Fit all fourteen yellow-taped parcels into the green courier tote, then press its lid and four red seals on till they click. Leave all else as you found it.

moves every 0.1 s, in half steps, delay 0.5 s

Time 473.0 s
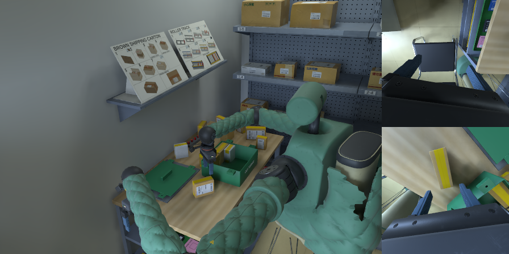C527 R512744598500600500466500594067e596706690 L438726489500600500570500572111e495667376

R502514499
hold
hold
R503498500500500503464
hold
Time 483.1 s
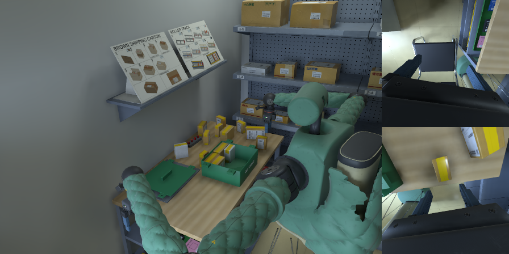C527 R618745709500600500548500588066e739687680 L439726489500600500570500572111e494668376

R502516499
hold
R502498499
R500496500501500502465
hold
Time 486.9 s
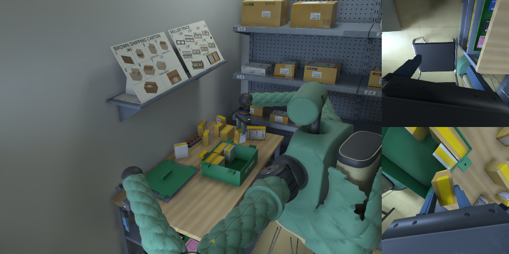C527 R567729678490599507453490588043e693689703 L438726489500600500570500572111e494667376

R453500457507466503500
R465498468506474501500
R478496479503484500500
R491496491501492502500
R498498497
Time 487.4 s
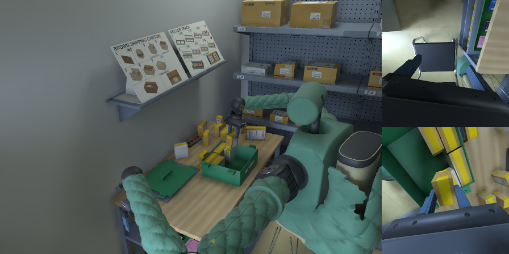C527 R554729667488599508429486569043e678691706 L438726489500600500570500572111e495667376

R502498499
R502496499500500500500
hold
hold
hold
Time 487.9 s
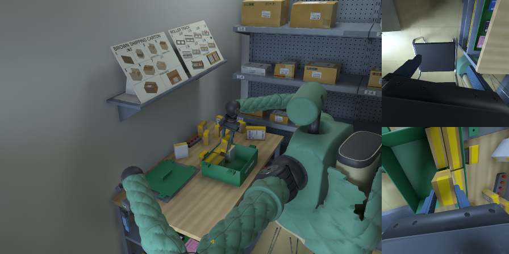C527 R545729659485599509417483553043e667691707 L438726489500600500570500572111e495667376

hold
hold
R506498501
hold
hold
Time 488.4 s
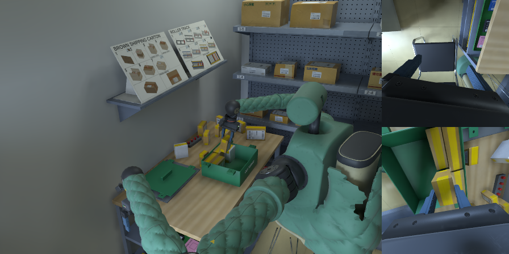C527 R545729659485599509417483553043e667691707 L438726489500600500570500572111e495667376

hold
R503510500
R504526502
R506550501
R504568499
R504580499
R503580500e498530497
R498576501e492532496
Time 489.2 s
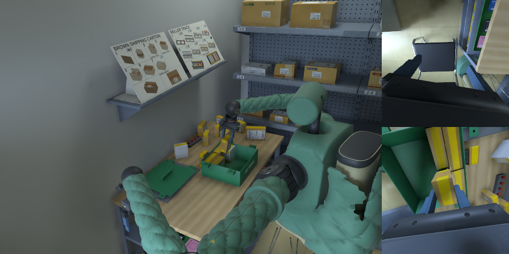C527 R545731659485599509417483553043e667693707 L438726489500600500570500572111e495667376

R497562502e489530495
R497546502e490524497
R500528503500500500510
R501510502500500500506
R503500500
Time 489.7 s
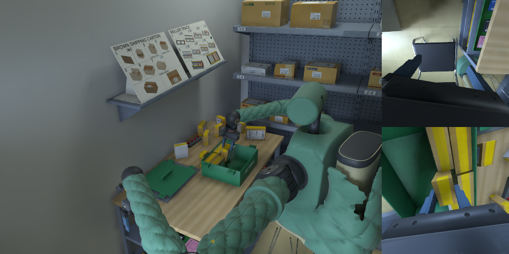C527 R545750660485599509417483553043e669701706 L438726489500600500570500572111e495667376

hold
hold
hold
hold
hold
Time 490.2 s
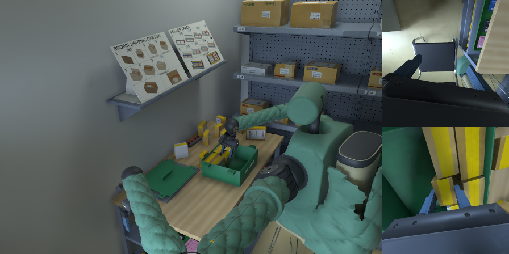C527 R544759660486599509417483553053e668704705 L438726489500600500570500572111e495667376

R503480500
R503460500
R502430503
R504414509500500500503
R509422538499500498500
R516446567498500497503
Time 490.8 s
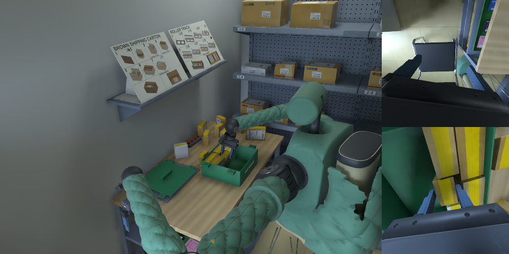C527 R544758660486599509417483553049e668703705 L438726489500600500570500572111e495667376

R521474595498500497500e538480498
R522490614498500497504e539482497
R523498620497498495500
R522500619497500495504
R524498618498500494500
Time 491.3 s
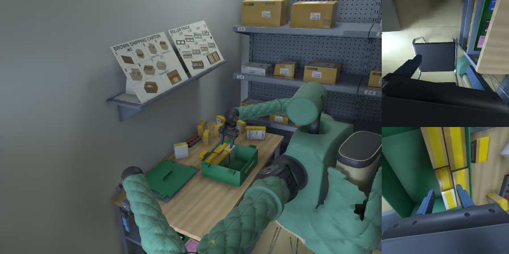C527 R546741667487599508416484553055e671696706 L438726489500600500570500572111e495667376

R523500616498500494504
R522500619
R522500619499500496504e500498500
R524500618498500494500e494492502
R523500616497500495504
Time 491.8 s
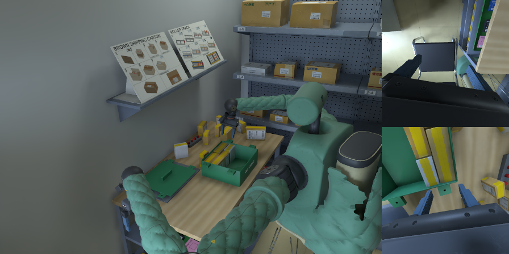C527 R551741697491599505416490553063e681694705 L438726489500600500570500572111e495668376

R523500620498500497500
R523498616499500496503
R523498613499500496500
R521498607499500496500e465498505
R515498580e469494505
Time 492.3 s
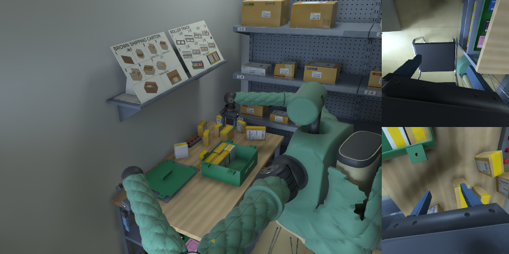C527 R556741727496600502415495553075e683692705 L438727489500600500570500572111e495668376

R510498552500500497500
R507498524
R504496509
hold
hold
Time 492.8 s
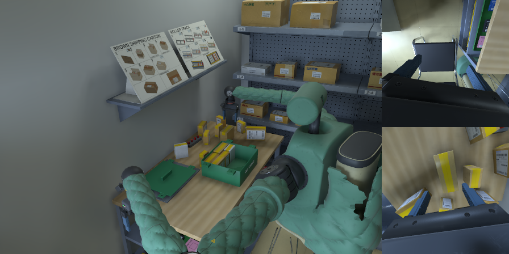C527 R561741755499600500415499552078e678692705 L438726489500600500570500572111e495667376

hold
hold
R502498499
R500498497
hold
hold
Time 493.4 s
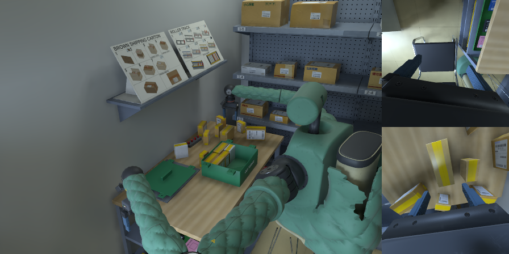C527 R562741758500600500415500552078e677691706 L438726489500600500570500572111e495667376

hold
R498506494
R491516484
R484534470
R479550463500502500500
R480564465
R486564476
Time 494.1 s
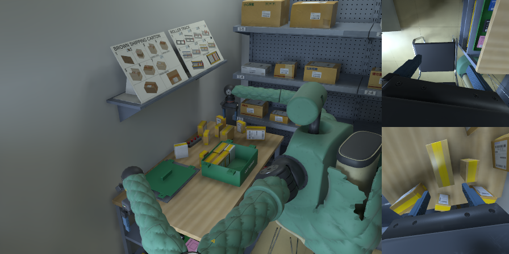C527 R561742758500600500415500552078e677692706 L438726489500600500570500572111e495667376

R494554485
R500536493
R503516498
hold
hold
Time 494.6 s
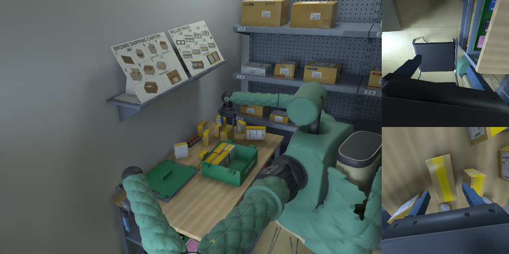C527 R556755750500600500415500553078e675697706 L438726489500600500570500572111e495667376

R503496500500500500465
hold
hold
R502498499
Re487494502
hold
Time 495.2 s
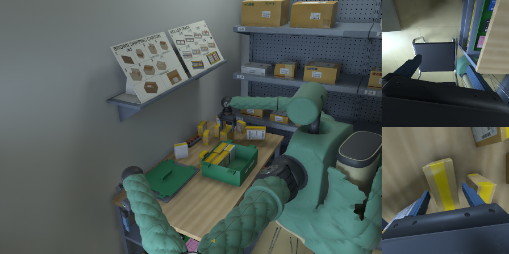C527 R556760749500600500415500553078e675699705 L438726489500600500570500572111e495667376

hold
hold
hold
R503482500
R503460500
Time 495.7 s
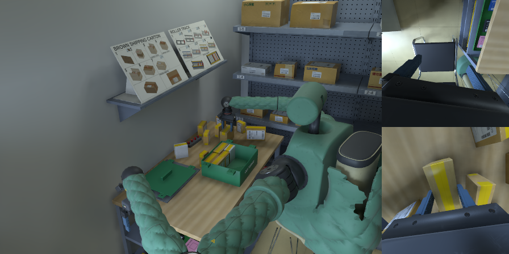C527 R556760749500600500415500553055e675698705 L438726489500600500570500572111e495667376

R503424500
R503400498
R502382496
R502382489e488462504
R505402465500500503500e501466502
R510434434501500504500
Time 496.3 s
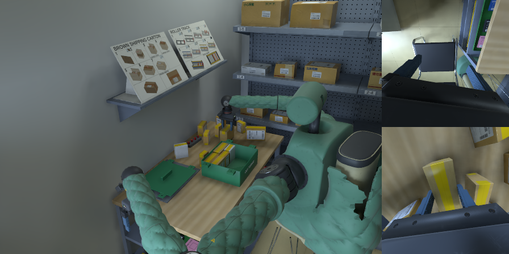C527 R556755749500600500415500553055e675696706 L438726489500600500570500572111e495667376

R512464409503500505500
R513486390503500505500
R513500383502500506500
R513502383502500506500e528502495
R514504380502500506500
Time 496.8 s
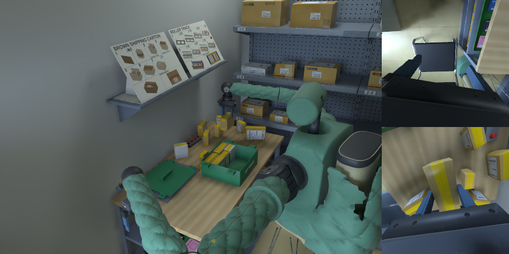C527 R556730744499600500415499553055e678688706 L438726489500600500570500572111e495667376

R512502382502500506500
R514502380502500506500
R513502379502500506500
R514502380502500506500
R513502383502498506500e496500501
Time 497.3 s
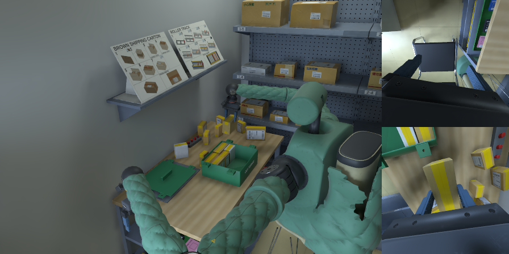C527 R559727716494600504416493553055e688688704 L438726489500600500570500572111e495668376

R513504386502498506500
R511502394501500504500
R511504419502500503500
R508500445
R503498473
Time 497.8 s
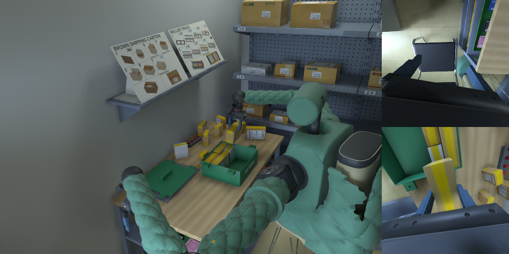C527 R561728686489599507416487553055e691689703 L438726489500600500570500572111e495668376

R504498488498500501500
R502498496
hold
hold
hold
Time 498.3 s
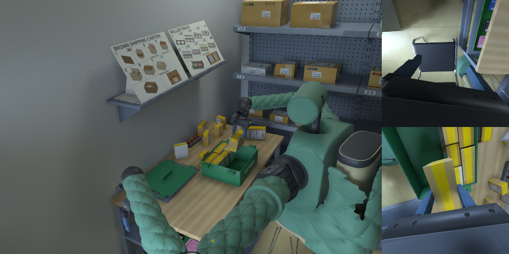C527 R563729666486599509416483552055e689689704 L438726489500600500570500572111e494667376

hold
R503510500
R502526499
R503550498
R503568498
R503580500e499526498
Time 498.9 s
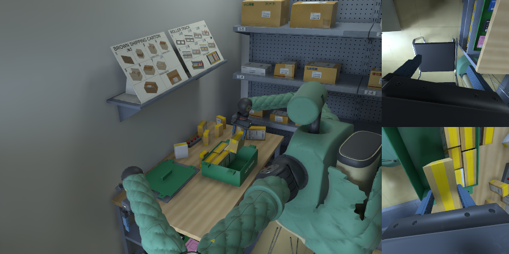C527 R563729664486599509416483552055e688690704 L438726489500600500570500572111e495667376

R502578503
R502574506
R500562507
R500546507
R502530506500500500510
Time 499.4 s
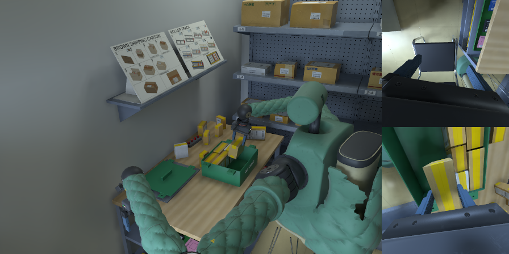C527 R563743664486599509416483552055e689695703 L438726489500600500570500572111e494667376

R502510503500500500506
hold
hold
hold
hold
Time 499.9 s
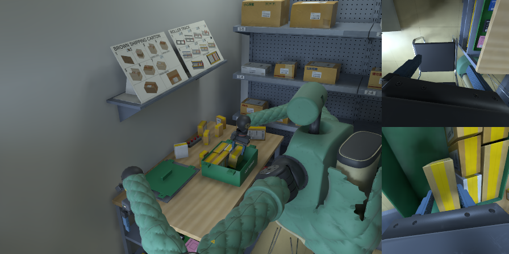C527 R562757666486599509416484552055e689700703 L438726489500600500570500572111e495668376

R503482500
R504460499
R507432503500502500500
R510416510500504500500
R525426532497514500500
R543450558494524499504e551474489
R561476580493532500500e574478480
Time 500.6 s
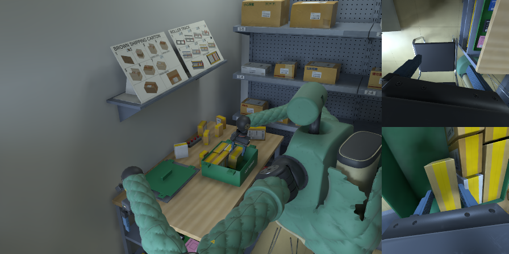C527 R562756666486599509416484552061e689699703 L438726489500600500570500572111e495668376

R568492594493536500506e580482475
R571500594493538497500
R569498595493540497500
R571500597493540497500
R572500599493540497505
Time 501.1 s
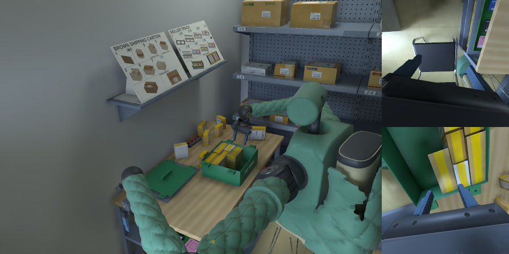C527 R568741674488599508423485563065e700692700 L438726489500600500570500572111e494667376

R573500598495540496500
R572500596495540496500
R572500596495540496500
R572498599495540496505
R571498597497540495500e524490488
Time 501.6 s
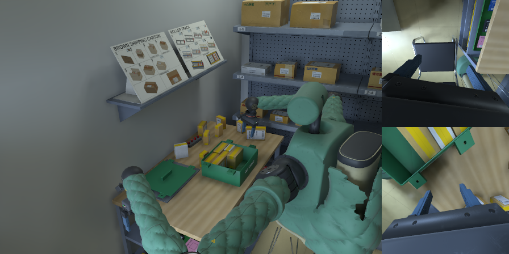C527 R584741696491599505446490584067e716690694 L438726489500600500570500572111e494667376

R571500597497540495500
R568498594497540495500
R564500584498536497503
R552498566499528496500
R533498543500518497500
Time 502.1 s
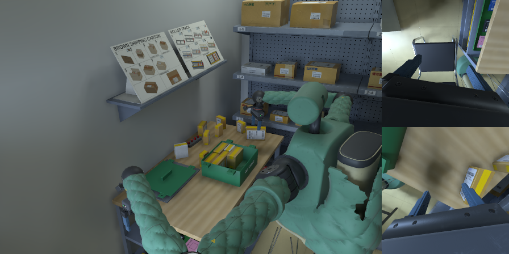C527 R604741723496600502482497598077e729688687 L439726489500600500570500572111e494668376

R515496521502510499500
hold
hold
hold
hold
